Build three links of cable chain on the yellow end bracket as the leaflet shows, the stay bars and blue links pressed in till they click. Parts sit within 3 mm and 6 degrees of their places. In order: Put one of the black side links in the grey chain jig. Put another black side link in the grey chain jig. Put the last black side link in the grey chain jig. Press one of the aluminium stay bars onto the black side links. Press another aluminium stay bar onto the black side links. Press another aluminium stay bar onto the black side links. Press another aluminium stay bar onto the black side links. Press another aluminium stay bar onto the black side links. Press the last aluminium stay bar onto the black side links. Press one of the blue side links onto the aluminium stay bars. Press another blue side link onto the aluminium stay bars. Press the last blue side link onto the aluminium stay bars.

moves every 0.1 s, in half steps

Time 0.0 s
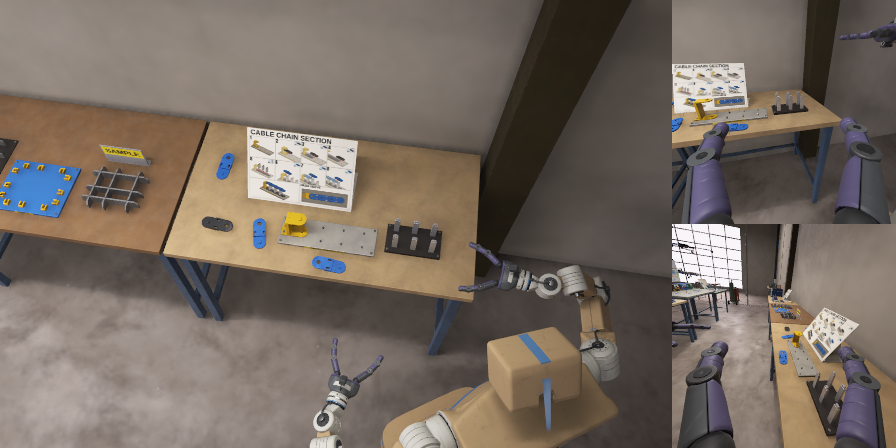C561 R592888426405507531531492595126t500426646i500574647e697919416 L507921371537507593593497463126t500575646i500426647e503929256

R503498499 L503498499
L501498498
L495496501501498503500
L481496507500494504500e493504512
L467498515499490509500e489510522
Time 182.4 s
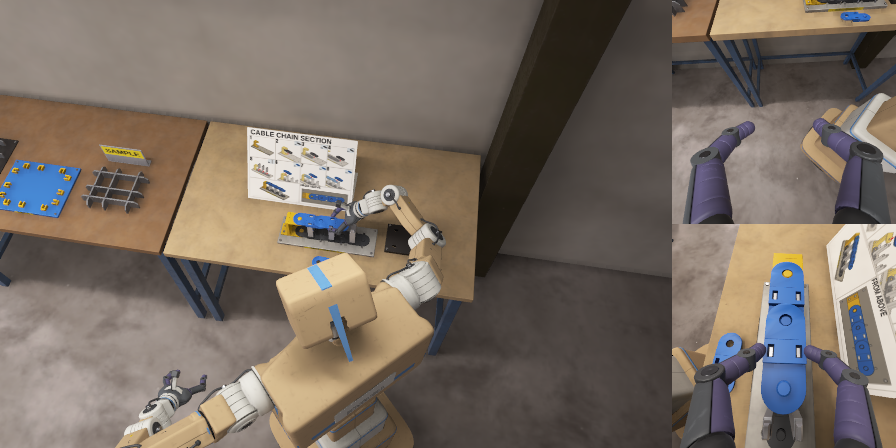C561 R488946499436576511517500599043t500471645i500530646e563890448 L379929355513572568598500481069t500543646i500458647e372832275

R504504498
R505504496
hold
R504502498
hold
R504504498
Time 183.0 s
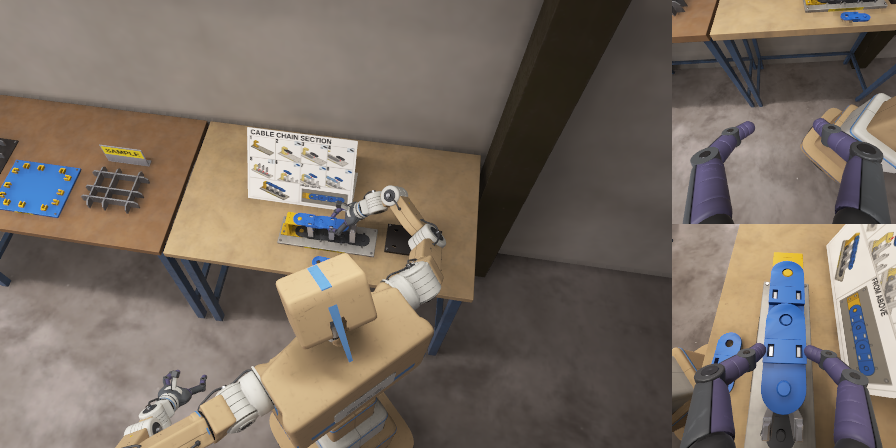C561 R488947499436576511517500599043t500471645i500531646e564890448 L379929355513572568598500481069t500543646i500458647e372832275

R504514498
R504524498
R507524497
hold
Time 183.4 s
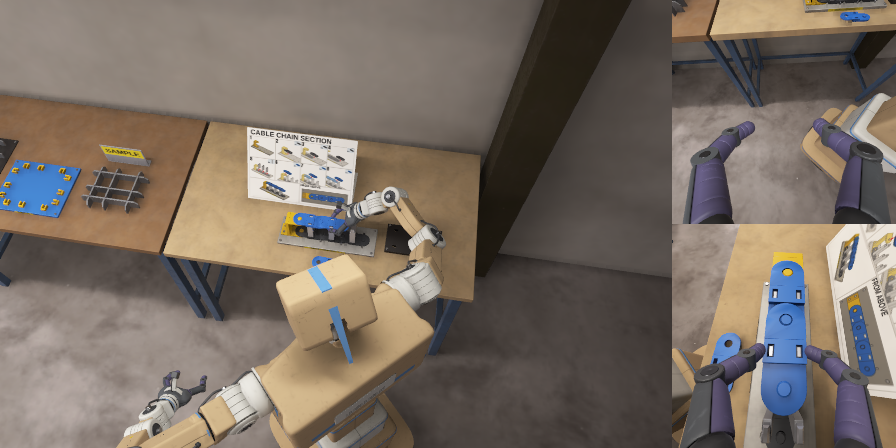C561 R488947499435575511517499599043t500471645i500531645e563890448 L379929355513572568598500481069t500543646i500458647e372832275

hold
hold
R504508498499500497500t500527490i500461484
R502496497500500500500t500509498i500485497
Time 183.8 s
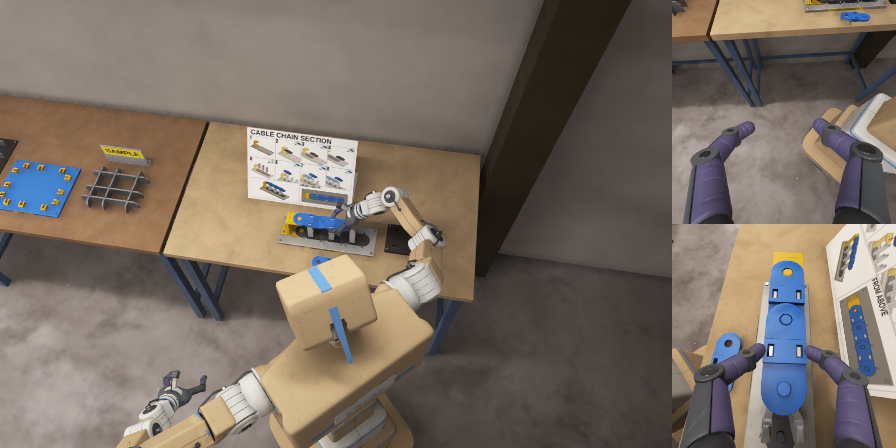C561 R488947499435575511517499599043t500471645i500531646e563890448 L379929355513572568598500481069t500543646i500458647e372832275

R502496497t500499500i500501500
Rt500497500i500502500
Rt500496500i500504500
Rt500488500i500511500
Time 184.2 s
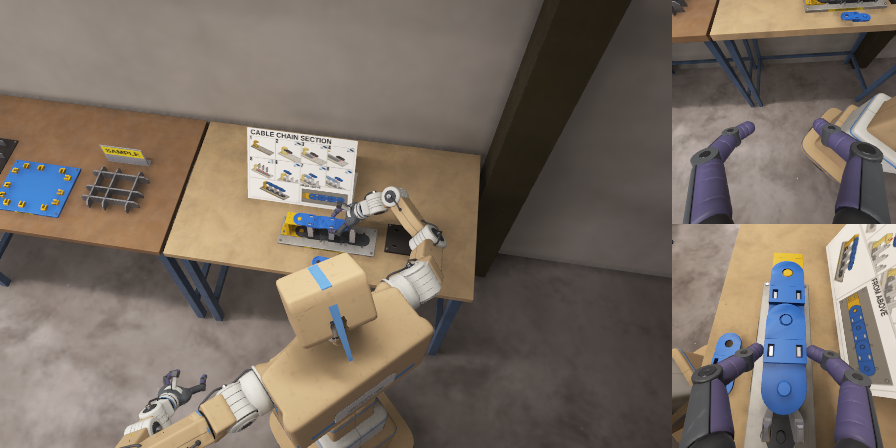C561 R488947499435575511517500599050t500468645i500534646e564891448 L379929356513572568598500481069t500543646i500458647e372832275

Rt500489501i500512501
Rt500493501i500507501
Ri500501500
R503494499
